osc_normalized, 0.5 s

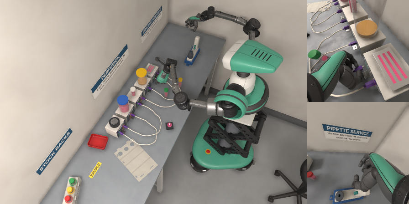R 549 -344 263, 15 34 -93, 91 -42 0, 16, tips 17 25 106, 17 69 107, 7 43 74, -10 40 66, -22 39 59. L 626 30 32, 39 -30 -87, 1 -95 33, 3, tips 19 -33 107, 18 -57 108, 7 -45 63, -10 -43 56, -22 -42 51. Base. Camera 38 1123 1594, 28 -48 -83, -88 -47 -3

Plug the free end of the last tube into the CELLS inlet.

[0.000, 0.000, 0.000, 0.000, 0.000, 0.000, 0.66, 0.000, 0.000, 0.000, 0.000, 0.000, 0.000, 0.000, 0.000, 0.000, 0.000, 0.000, 0.000, 0.000, 0.000, 0.000, 0.053, 0.001, 0.006, -0.048, -0.002, -0.007, 1.00, 0.000, 0.000, 0.000, 0.000, 0.000, 0.000, 0.000, 0.000, 0.000, 0.000, 0.000, 0.000, 0.000, 0.000, 0.000, 0.000, 0.000, 0.000]
